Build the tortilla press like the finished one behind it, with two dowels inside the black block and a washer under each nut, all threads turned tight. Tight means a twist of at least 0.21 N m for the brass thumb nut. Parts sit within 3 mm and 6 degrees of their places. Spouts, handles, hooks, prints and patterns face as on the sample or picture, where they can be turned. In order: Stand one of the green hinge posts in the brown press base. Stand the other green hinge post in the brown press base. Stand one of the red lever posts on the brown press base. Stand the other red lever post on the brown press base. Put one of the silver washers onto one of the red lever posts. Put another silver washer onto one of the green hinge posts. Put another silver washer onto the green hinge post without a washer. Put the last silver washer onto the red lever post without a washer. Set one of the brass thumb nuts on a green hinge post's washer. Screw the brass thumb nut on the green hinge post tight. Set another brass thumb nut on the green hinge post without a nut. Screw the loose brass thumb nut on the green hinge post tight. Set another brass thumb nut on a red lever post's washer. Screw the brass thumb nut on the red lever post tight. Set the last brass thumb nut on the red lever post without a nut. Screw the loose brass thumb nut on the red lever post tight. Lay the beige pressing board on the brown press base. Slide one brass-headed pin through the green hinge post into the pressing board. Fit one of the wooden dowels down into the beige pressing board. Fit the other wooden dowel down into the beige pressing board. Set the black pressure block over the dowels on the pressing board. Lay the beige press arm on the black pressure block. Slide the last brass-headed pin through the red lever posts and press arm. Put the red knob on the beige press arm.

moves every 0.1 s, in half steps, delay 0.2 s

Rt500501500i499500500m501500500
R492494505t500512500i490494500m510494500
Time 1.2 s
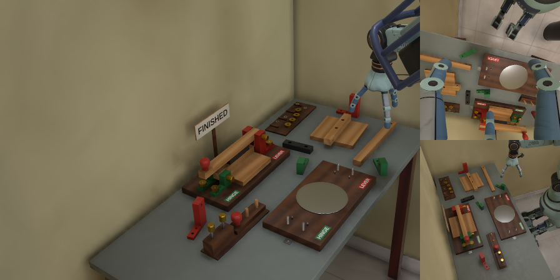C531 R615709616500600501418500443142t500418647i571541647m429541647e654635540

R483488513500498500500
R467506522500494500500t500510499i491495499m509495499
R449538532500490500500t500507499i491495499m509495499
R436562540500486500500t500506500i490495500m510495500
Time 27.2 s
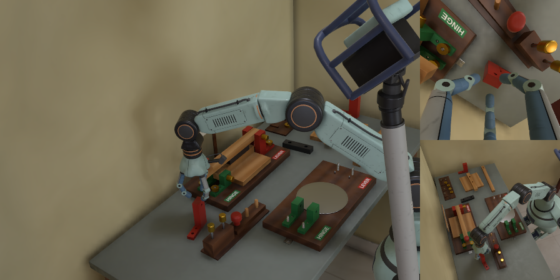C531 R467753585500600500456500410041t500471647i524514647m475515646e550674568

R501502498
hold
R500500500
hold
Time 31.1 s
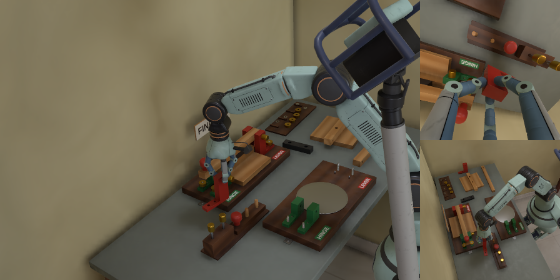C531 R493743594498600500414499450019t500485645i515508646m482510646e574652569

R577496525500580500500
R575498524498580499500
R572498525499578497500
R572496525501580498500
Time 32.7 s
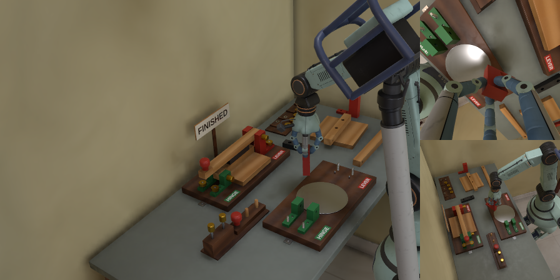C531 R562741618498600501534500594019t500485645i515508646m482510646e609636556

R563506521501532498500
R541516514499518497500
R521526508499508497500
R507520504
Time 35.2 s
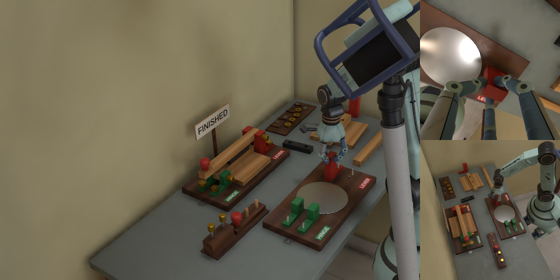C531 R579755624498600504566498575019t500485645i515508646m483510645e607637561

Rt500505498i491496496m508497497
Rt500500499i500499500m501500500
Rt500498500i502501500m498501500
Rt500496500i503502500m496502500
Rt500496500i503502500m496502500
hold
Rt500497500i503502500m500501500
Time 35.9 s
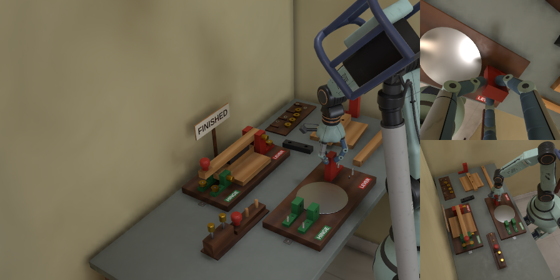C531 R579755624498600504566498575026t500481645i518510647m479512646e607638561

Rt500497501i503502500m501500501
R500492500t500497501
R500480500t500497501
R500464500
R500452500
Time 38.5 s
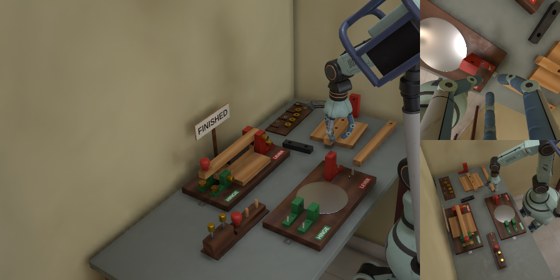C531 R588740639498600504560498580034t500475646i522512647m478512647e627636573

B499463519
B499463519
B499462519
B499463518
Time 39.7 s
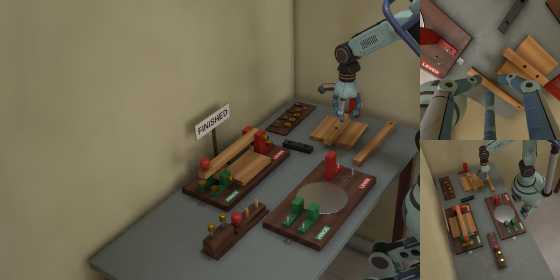C531 R602740671498600503546498589034t500475646i522512647m478512647e651636612

B499482509
B499486507
B500489506
B500492504
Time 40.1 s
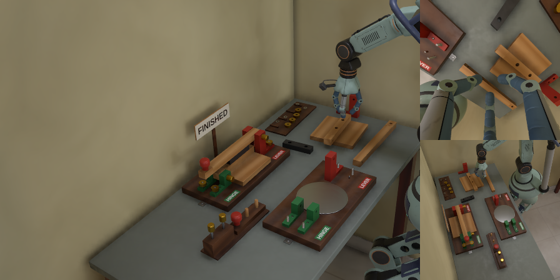C531 R604740678497600503543498590034t500475646i522512647m478512647e655636619

hold
hold
hold
hold
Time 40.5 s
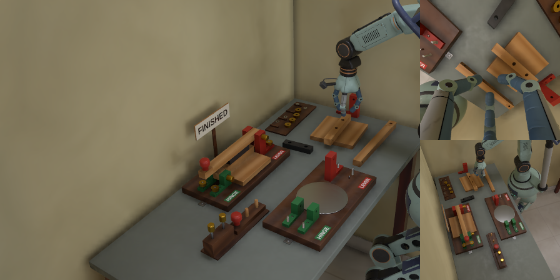C531 R605740680497600503542498591034t500475646i522512647m478512647e656636621

hold
R504484512500498500500t500496500i503502500m497502500
R512472526501492498500
R523486553502480497500i503502500
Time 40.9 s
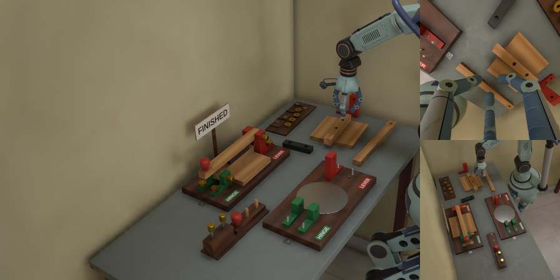C531 R605740680497600503542498591034t500475646i522512647m478512647e656636620

R533508578503464495500
R540520594505446492500
R543522601509432489500
R543522601511424490500
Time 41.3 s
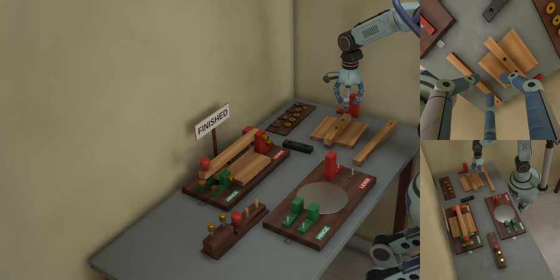C531 R610738693499600505522496598041t500471646i525514647m475514647e651637627

R543522596513422491500
R543524596514422492500
R541522595515426495500
R540520590513436499500
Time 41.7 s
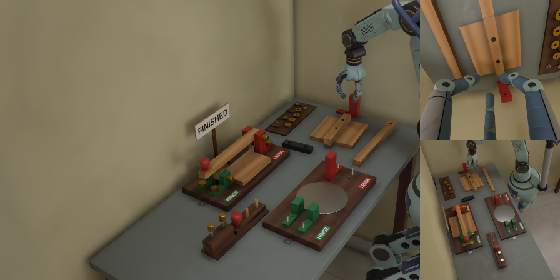C531 R619743716501599513465488593041t500471646i525514647m475514647e647640639

R537518580510448499500
R530520569510462499500
R525522554507474500500
R517526537504484500500
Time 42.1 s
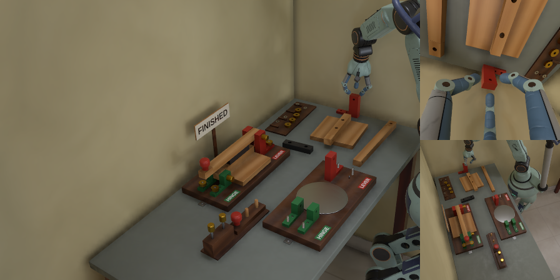C531 R628748735495598520429483568041t500471646i525514647m475514647e647644650

R507528519503494499500
R501520506
R500510500
hold
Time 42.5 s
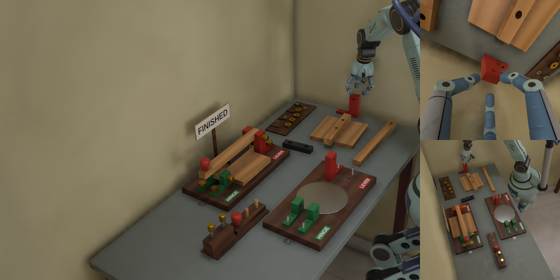C531 R630753742493597522422481560041t500471646i525514647m475514647e647646656

R500502500
hold
R500500500
hold
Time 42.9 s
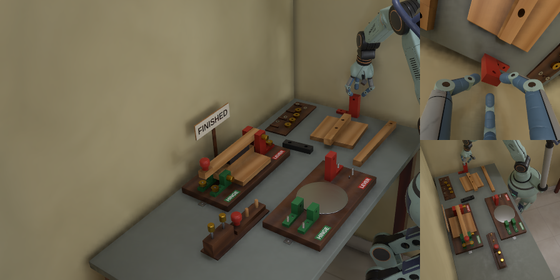C531 R630754742493597522422481560041t500471646i525514647m475514647e646646656

hold
R501510498
R501522498
R501526498500498500500
R501526498
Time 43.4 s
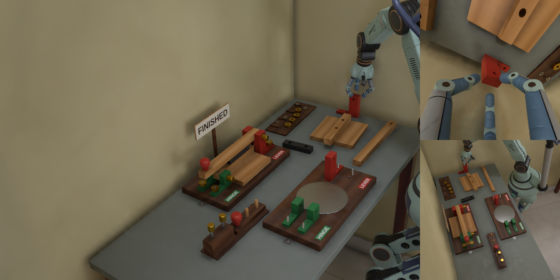C531 R631756741493597522422481560041t500471646i525514647m475514647e646647657

R500522500
R500516500
R500508500
hold
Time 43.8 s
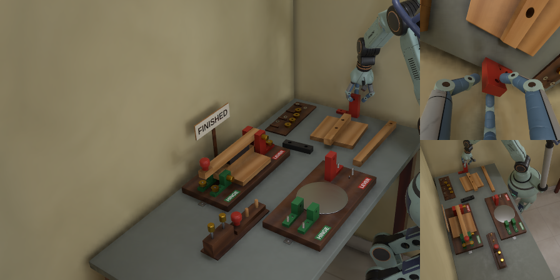C531 R631761741493597522422481559041t500471646i525514647m475514647e646648659

hold
Rt500505500i495497500m505497500
hold
Rt500505500m505497500
Rt500505500i495497500m505497500
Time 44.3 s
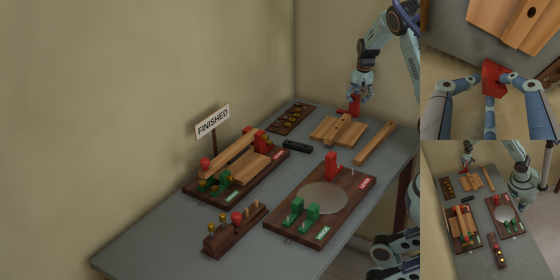C531 R631761741493597522422481559034t500475646i522513647m478512647e646648659

Rt500505500i495497500m505497500
Rt500505500i495497500m505497500
Rt500505500i499500499m501500499
Rt500505500i500501499
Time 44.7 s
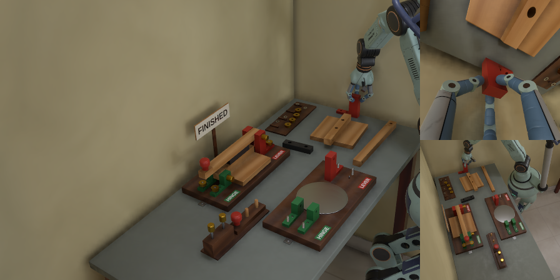C531 R631761741493597522422481559024t500481647i518510647m482510648e646648659

Rt500504498i492496496m509496496
Rt500507496i485492493m515491493
R500496500t500508495i482490491m517490492
R500476500i483492492m515493493
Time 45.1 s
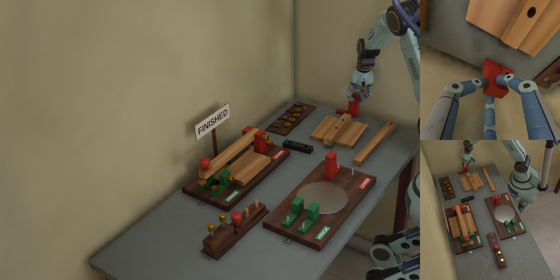C531 R631761741493597522422481559021t500484646i518509646m483509646e646648659

R499454497
R492432486500502500500m515495493
R486422470500506500500t500510495i482492491m517494492
R472432440500514500500i481491490
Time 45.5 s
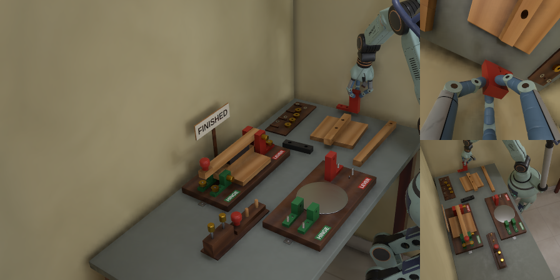C531 R630752740493597522422481560019t500484646i518509646m484508646e647645654

R460450413500520500500
R455466400498528499500i481492491
R452476393497534501500
R452480393499538502500
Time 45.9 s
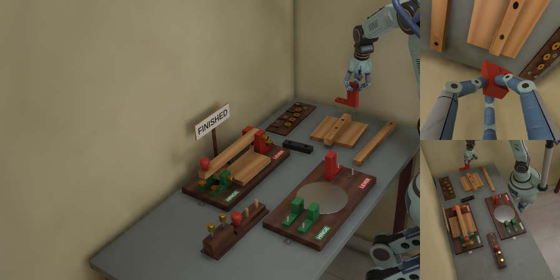C531 R623740723497597523432481571019t500484645i518509646m484508646e649639636

R450480392499540502500
R450480392497544501500
R450480392497546501500
R451480395498548499500
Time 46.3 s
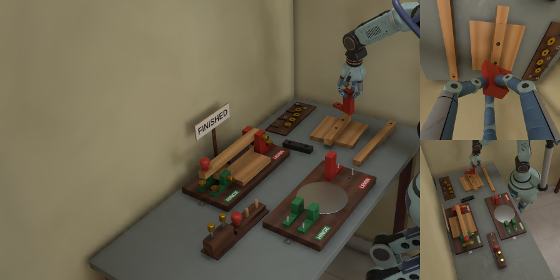C531 R612736699503597523457480588019t500484645i517509647m484508646e655636621

R450480392497550501500
R451480395497550501500m517495492
R448478391497552501500
R452480393497550501500
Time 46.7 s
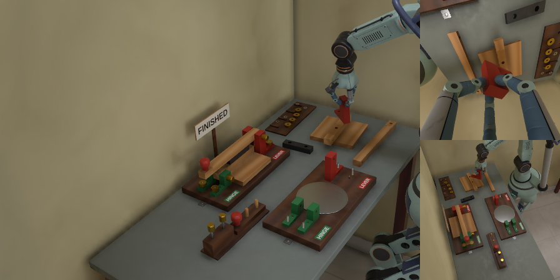C531 R602731675511597520492480598019t500484645i517509647m484508646e661635618

R456482391497548501500
R459482389497546501500
R463480386497544501500
R473480383497542501500
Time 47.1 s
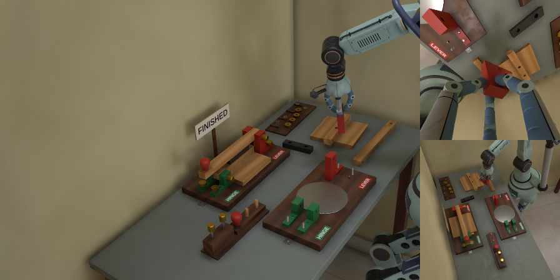C531 R593727651517597515528481594019t500485645i518509647m485509646e661635621

R483484385497536501500
R494498390498530499500
R503518398498526499500
R506546428497520501500i480492490m517495492
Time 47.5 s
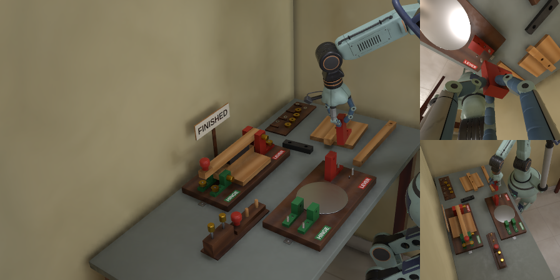C531 R590724626520598510553481583019t500485645i518509647m485509646e659636623

R503566454497512501500
R501572477
R498564492497502501500
R501550498
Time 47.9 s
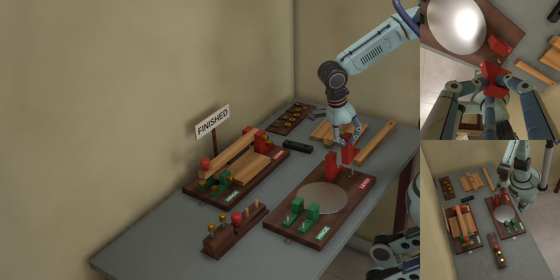C531 R590736615520598507561482577019t500485645i518509647m485509646e654636623

R502538501
R500522500
R500510500t501507497i482493491m514496494
R500502500500500500500t501505498i483494492m513497495
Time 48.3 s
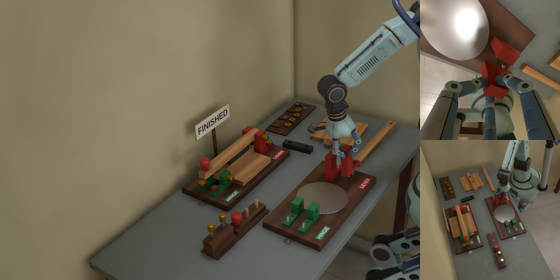C531 R590745614520598506561482577019t500485645i518509647m485509646e650637623

R500500500t501507497i482494491m515496494
Rt501508496i480493490m517495493
Rt501509496i479492489m518495492
Rt501509496
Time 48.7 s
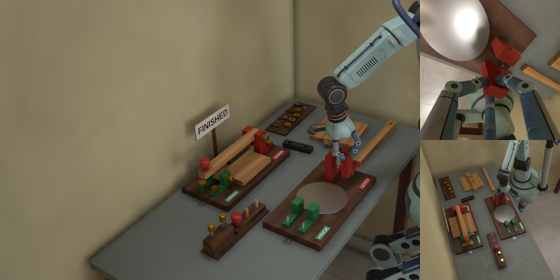C531 R591745614520598506561483577019t500485645i517509647m484509647e649637623

Rt501508496
Rt501508496
Rt501508496
R500500500502500501500
R499502497507502507500
R502502494513504513500
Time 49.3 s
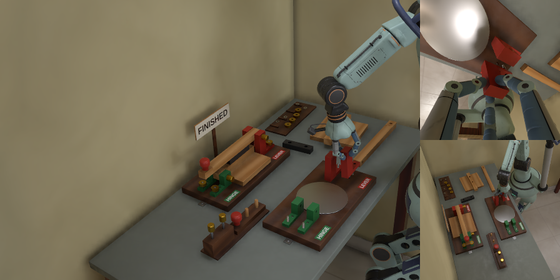C531 R590745614520598506561482577019t500485645i517509647m485509647e649637623

R502504497510502511500
R503508499
R500512500
R500516500
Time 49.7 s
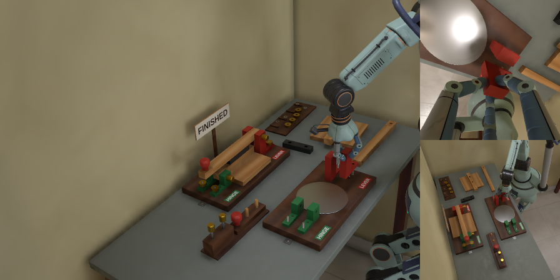C531 R591747614513598512564482575019t500485645i517509647m485509647e652637623

R500520500
R500520500
R499518502
R500518500t501507497i479492489m517495492
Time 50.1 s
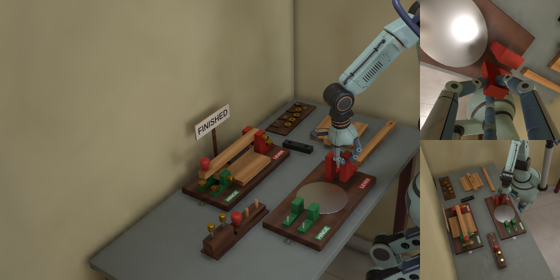C531 R591751614514598512564482575019t500485645i517509647m485509647e649637623

R500518500
R502518501
R500510500
R500502500
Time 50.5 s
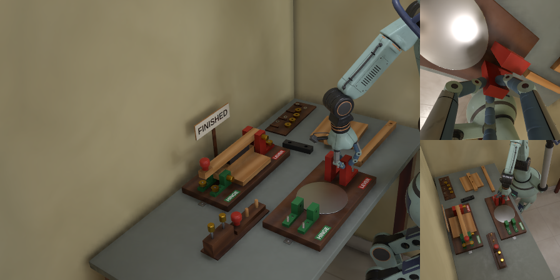C531 R591755614514598512563482575019t500485645i517509647m485509647e646638622

R500502500
hold
Rt501505497i484494492m513496494
Rt500502499i494498498m505499498
Rt500499500i501500500m499500500
Rt500497500i503501500m498501500
Rt500495500i504502500m496502500
Rt500492501i505503500m495503500
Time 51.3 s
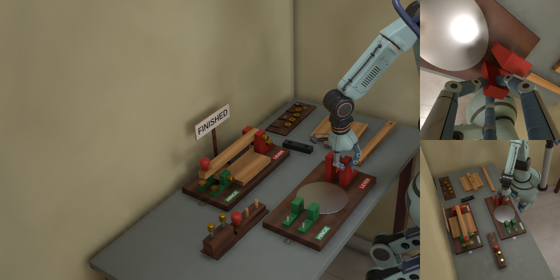C531 R590755614513598512563482575023t500483645i519510647m483510647e646638622

Ri503502500
Ri501501500m498501500
R500498500
R500488500
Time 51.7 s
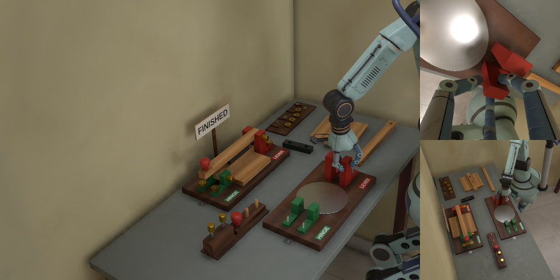C531 R591755614514598512563482575034t500476646i522512647m478513647e646638622

R500474500
R500466500
R500466500
R500480500
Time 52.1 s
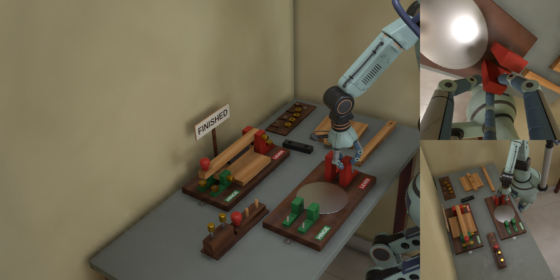C531 R591750614513598512564482575034t500475646i522513647m478513647e649637623

R500494500
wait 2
Rt500497502i502501501m498501501
Rt500483505i514508504m486508504
Rt500465505i531518504m468518504
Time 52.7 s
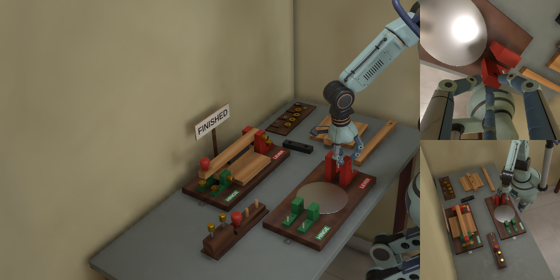C531 R591748614514598512563482575035t500475647i523513647m478513647e651637623

Rt500454500i542524499m458524499
Rt500462496i535521496m464521496
Rt500476495i521513495
Rt500488497
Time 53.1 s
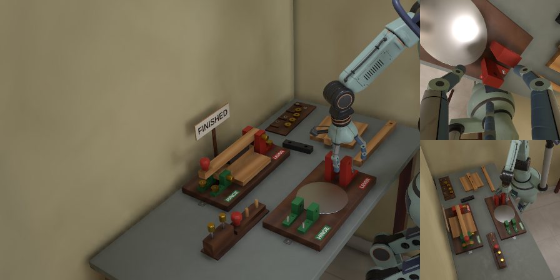C531 R591748614514598512563482575127t500428650i562535650m438536650e651637623

hold
hold
R499474502t500513500i490494500m510494499
R498450506
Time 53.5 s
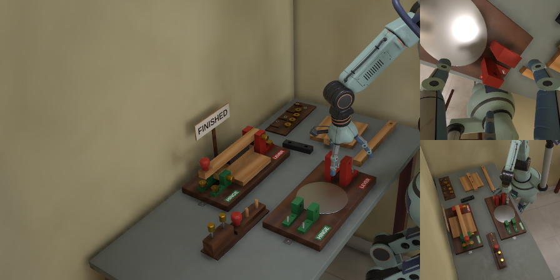C531 R591748614514598512563482575142t500416647i570541647m429541647e651637623

R490442531500496500500t500511499i491494499
R479452560500490500500t500507499i492495499m508495499
R469486587499480502500t500506500i491495500m510494500
R464520605499470502500t500506500i490494500m510494500
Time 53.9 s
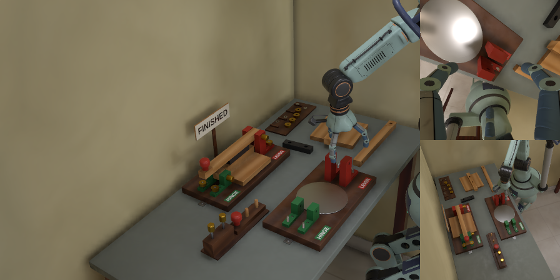C531 R588737621513598512561482577120t500431647i558533647m441534647e656636624

R462534616499462502500t500506500i489494500m511494500
R461536617498456503500t500507500i490494500m510494500
R460536615498452503500t500508500i490494500m510494500
R460536615496448502500t500508500i490494496m510494497
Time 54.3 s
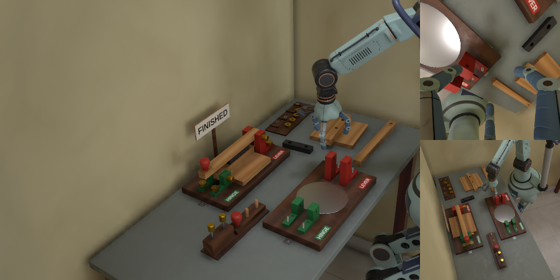C531 R580742645508599513538485591095t500440647i546526647m454526647e648637624

R460536615495444504500t500509500i490494493m511494493
R461538617495442504500t500509500i488493487m511494488
R462538616496440502500t500509499i489494490m511494489
R459538616496438502500t500512493i490495493m509495493
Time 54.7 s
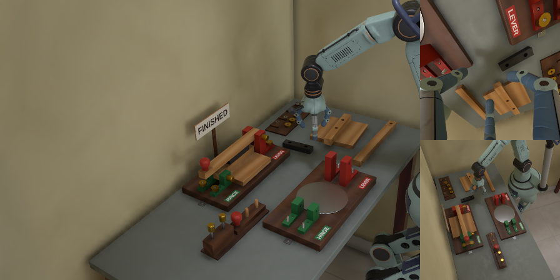C531 R570750670501599510498490599066t500450647i532518639m468518640e636642632

R459538616494440501500t500512489i491495497m509495497
R459538616496442500500t500512488i490494499m510494499
R461538617496444500500t500511492i496497500m505497500
R459538616496446500500t500508496i496497500m505497500
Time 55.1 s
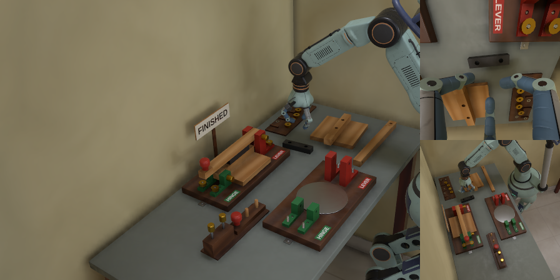C531 R561757696498600506455494589038t500466636i520512633m479512633e623653647

R460538612498450499500t500506499
R462538608498456499500t500505500
R465534599498466499500t500505500
R469532589498472499500t500503499m501499499
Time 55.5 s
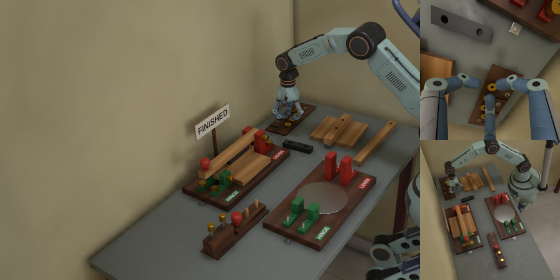C531 R553765721498600501425498566026t500475633i516509633m484509633e612671664

R472528574500478500500t500504499i496498498m504498498
R477528559500486500500t500504500i499500500m501500500
R485532538500492500500t500502499i497498498m503498498
R492534521502496501500t500502501i501501501m498501501
